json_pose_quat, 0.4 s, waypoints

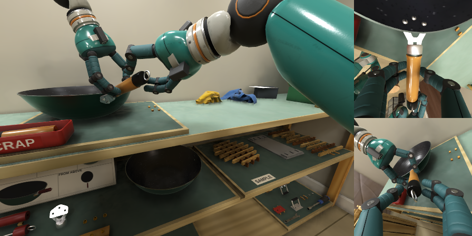R 434 269 935, 14 93 -33, 77 -31 -56, 37, tips 0 -28 145, 12 26 146, -12 26 146. L 447 356 907, 20 -35 -91, 97 -9 24, 21, tips 0 20 145, 12 -18 146, -12 -18 146. Base. Camera 177 43 942, 85 44 -30, 46 -89 0
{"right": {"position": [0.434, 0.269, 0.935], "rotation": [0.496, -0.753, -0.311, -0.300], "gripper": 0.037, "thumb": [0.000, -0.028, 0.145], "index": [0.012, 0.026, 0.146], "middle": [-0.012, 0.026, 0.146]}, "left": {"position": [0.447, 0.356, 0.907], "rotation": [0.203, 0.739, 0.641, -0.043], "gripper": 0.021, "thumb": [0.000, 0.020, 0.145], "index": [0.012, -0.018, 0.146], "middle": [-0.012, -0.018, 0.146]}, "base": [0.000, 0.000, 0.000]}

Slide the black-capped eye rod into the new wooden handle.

{"right": {"position": [0.433, 0.267, 0.934], "rotation": [0.405, -0.654, -0.488, -0.413], "index": [0.012, 0.027, 0.146]}, "left": {"position": [0.447, 0.355, 0.907], "gripper": 0.006, "thumb": [0.000, -0.015, 0.126], "index": [0.012, 0.012, 0.131], "middle": [-0.012, 0.015, 0.129]}}
